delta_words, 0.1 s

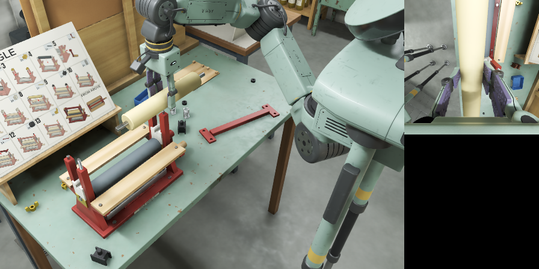R -99 599 800, 0 100 1, -76 -1 65, 44. Base. Camera 928, 0 67 74, 100 0 0

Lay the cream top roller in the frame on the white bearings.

R left 1 up 2 away 1 tipaway 0 close 9 B487500500
